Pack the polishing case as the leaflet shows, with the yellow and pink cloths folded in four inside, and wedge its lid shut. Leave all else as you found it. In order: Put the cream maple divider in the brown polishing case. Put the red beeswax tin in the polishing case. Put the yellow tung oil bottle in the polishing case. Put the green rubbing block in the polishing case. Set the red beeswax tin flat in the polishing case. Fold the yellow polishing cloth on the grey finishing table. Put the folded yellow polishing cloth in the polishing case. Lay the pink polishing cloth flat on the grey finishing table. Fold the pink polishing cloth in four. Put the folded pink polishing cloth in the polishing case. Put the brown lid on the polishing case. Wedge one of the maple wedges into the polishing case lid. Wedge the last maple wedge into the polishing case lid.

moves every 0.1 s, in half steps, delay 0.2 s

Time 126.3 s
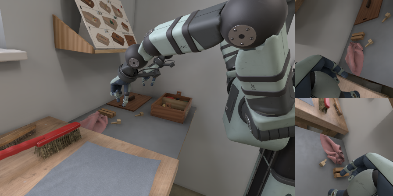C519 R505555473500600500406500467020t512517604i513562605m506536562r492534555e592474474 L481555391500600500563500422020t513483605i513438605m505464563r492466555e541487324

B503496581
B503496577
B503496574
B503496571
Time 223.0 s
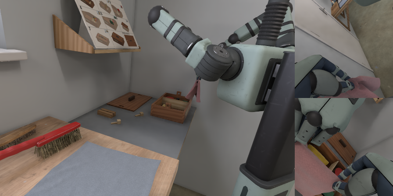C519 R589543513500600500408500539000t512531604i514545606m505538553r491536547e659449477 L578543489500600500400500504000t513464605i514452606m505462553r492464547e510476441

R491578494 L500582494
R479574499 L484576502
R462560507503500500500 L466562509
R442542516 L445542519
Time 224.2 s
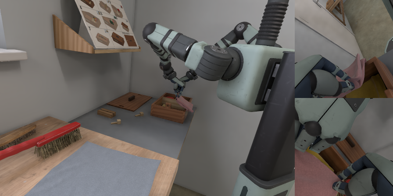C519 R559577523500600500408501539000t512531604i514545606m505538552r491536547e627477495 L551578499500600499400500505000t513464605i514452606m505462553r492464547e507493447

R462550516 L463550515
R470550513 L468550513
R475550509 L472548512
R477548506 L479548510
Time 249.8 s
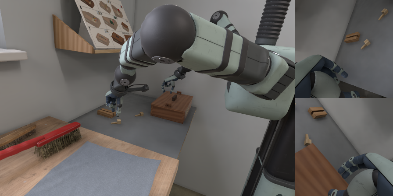C519 R538572508500600501408500539032t512517604i520562605m505562605r492534555e594462501 L475572407500600500554500416020t513483604i513438605m505464562r492466556e509496325

R499496496499500501500
hold
hold
hold
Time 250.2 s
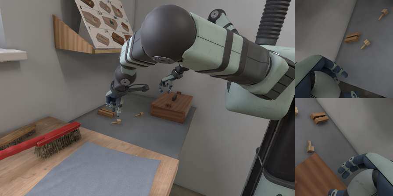C519 R536571506500600500408500539032t512517604i520562605m505562605r492534555e593461500 L475571407500600500554500416020t513483604i513438605m505464562r492466556e509496325

hold
R501500501
hold
hold
R501498501
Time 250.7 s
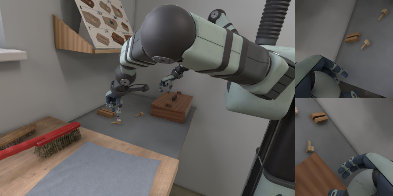C519 R536572506500600500408500538032t512517604i520562605m505562605r492534555e593462500 L475572407500600500554500416020t513483604i513438605m505464562r492466556e509496325

hold
hold
Rt500498500i500503501m500498499
Rt500490501i498512502m499486490
Rt500480501i496521501m499479476
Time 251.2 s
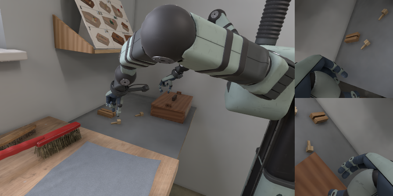C519 R536572507500600500408500538033t512517604i520562605m505561605r492534555e593462500 L475572407500600500554500416020t513483604i513438605m505464562r492466556e509496325

Rt501476499i496523498m500478463
Rt501481498i495516497m501488468
Ri498507498m500497482
Ri497503499m501498494
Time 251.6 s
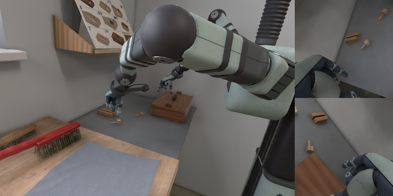C519 R536572507500600500408500538055t513494604i515586605m504537570r492534555e593462500 L475572407500600500554500416020t513483604i513438605m505464562r492466556e509496325

Rm500500497
R500498497t500501500i499499500
R484492493500510500500t500504501i500496501
R463488486500524500500t500508501i500492501
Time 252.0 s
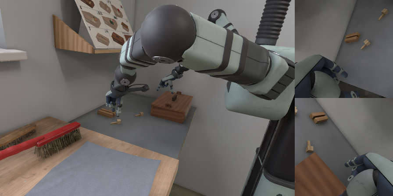C519 R536571507500600500408500539060t513490603i513589604m505537563r492534555e593462500 L475572407500600500554500416020t513483604i513438605m505464562r492466556e509496325

R434502476501542499500t500510501i500490501
R412522466501554499500t500511501i500489501
R401534460501560501500t500511500i500490500
R401538460500562503500t500512500i500489500
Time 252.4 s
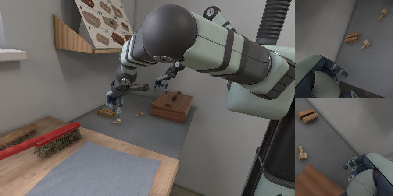C519 R523572503501600500422501562045t513500605i513578605m505537562r492534555e574462487 L475571407500600500554500416020t513483604i513438605m505464562r492466556e509496325

R417548467500554503500t500511500i500489500
R435558474501544501500t500504500i500496500
R460568483501528501500t500498500
R483570491501514501500t500499500i500498500
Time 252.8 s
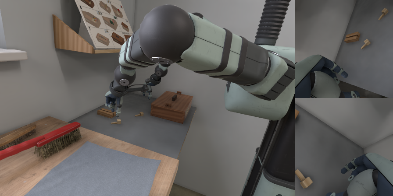C519 R504583496501600500452500588027t513512605i513566605m505537562r492534555e554478471 L475572407500600500553500416020t513483604i513438605m505464562r492466556e509496325

R497566500t500503500
R501554501
R504532501i500496500
Rt500511498i501488498m500500498r500500498
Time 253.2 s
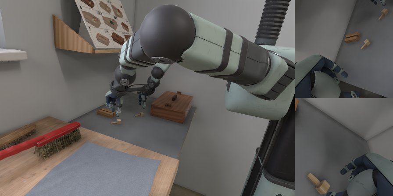C519 R502597495500600501458500591026t513512605i513564605m505537562r492534555e548491469 L475572407500600500554500416020t513483604i513438605m505464562r492466556e509496325

Rt499500500i500499500m501500500r500500501
Rt499500500i499503500r500500501
Rm500500501r500500501
hold
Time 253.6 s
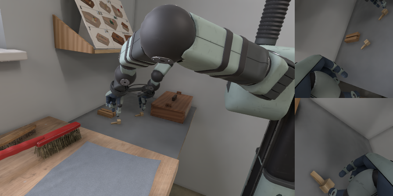C519 R502598494500600501457499590020t513516604i513561605m506537562r492534555e548492469 L475572407500600500554500416020t513483604i513438605m505464562r492466556e509496325

R503506503499500501500t500499500
R507518504
R508530506
R507534504
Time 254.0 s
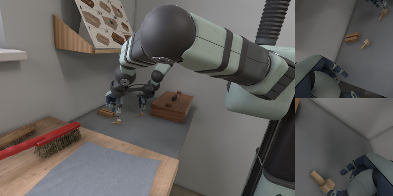C519 R502600495500600500457500590023t512515605i512564605m505537562r492534556e548494470 L475572407500600500554500416020t513483604i513438605m505464562r492466556e509496325

R504532501
R504530499
R503522500
hold
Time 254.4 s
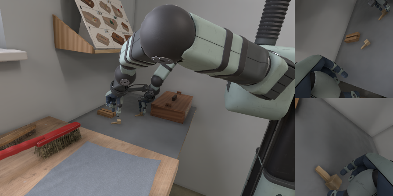C519 R503607495500600500457500590023t512515605i512564605m505537562r492534556e546500470 L475572407500600500554500416020t513483604i513438605m505464562r492466556e509496325

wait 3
Rt500502500i500499500
Rt500505500i500495500
Rt500509500i500492500
Rt500511500i500489500
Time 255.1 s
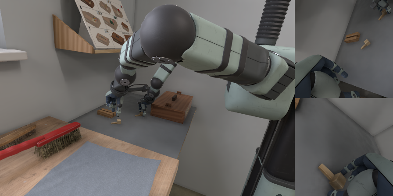C519 R503609495500600500457500590022t512515605i512563605m505537562r492534556e546501470 L475572407500600500554500416020t513483604i513438605m505464562r492466556e509496325

R503500500t501506500i501493500
Rt502516495i503484495m500500499r500500499
Rt500506498i501492498m501500500
Rt502522492i504478491m500500498r500500498
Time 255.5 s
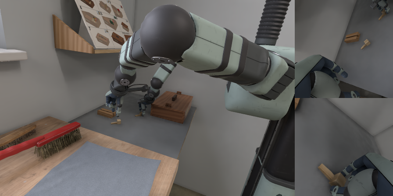C519 R503609495500600500457500590009t512524605i513555606m505537562r492534556e546501470 L475572407500600500554500416020t513483604i513438605m505464562r492466556e509496325

Rt505535482i507466480m500500497r500500497
Rt506540476i509462475
R503494500t506540476m500500497r500500498
R501464501i509462474m500500497r500500498
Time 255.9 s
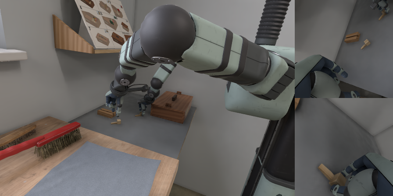C519 R503609495500600500457500590006t513526604i513552605m505537560r492534553e546501470 L475572407500600500554500416020t513483604i513438605m505464562r492466556e509496325

R503428503r500500498
R508396503499496501500t506537478i509462476m500500497r500500498
R520384503497492500500t505535480i508464478r500500498
R551398512499478499500t505534481i508465479m500500498r500501498
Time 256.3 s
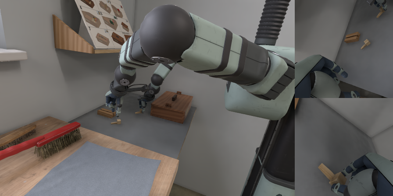C519 R503599496500600500457500590005t513527604i513553605m505537557r492534551e549489471 L475572407500600500553500416020t513483604i513438605m505464562r492466556e509496325

R588424520500460497500t504532483i507466481m500500498r500501498
R613452526500448500500t504531484i507467482
R624470526497444500500m500501498r500501499
R624480526499446499500t504530485i507468483r500501499e620462607
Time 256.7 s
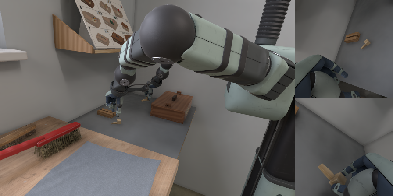C519 R513581497500600500443500582005t513527604i513553605m506537554r492535548e559472476 L475572407500600500554500416020t513483604i513438605m505464562r492466556e509496325

R619484523499448499500t503529486i506469484e634480607
R599504517500454500500r500501499e614506592
R573526512500466500500t503528487i506470485e582532577
R541542507500480500500
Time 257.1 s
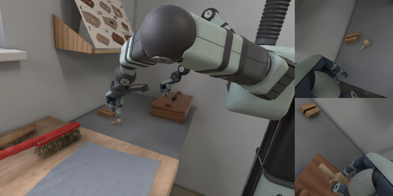C519 R541576503500600499413500550006t513527604i513553605m506538553r492536547e590463500 L475572407500600500554500416020t513483604i513438605m505464562r492466556e509496325

R516548501
R503534500
Ri506469484
hold
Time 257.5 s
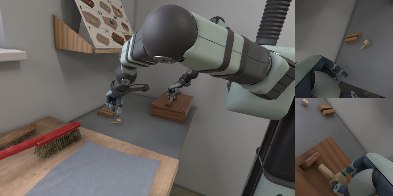C519 R548584504500600499408500539006t512527604i513553605m506538552r492536547e595472510 L475572407500600500554500416020t513483604i513438605m505464562r492466556e509496325

Rt504529486
hold
hold
R500502497
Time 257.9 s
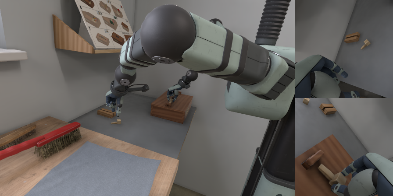C519 R548585504500600499408500539006t512527604i513553605m506538552r492536547e595472510 L475571407500600500553500416020t513483604i513438605m505464562r492466556e509496325

R500504497501500504500
R500506494500500508500
R500508494500500508500
R500508494500500508500
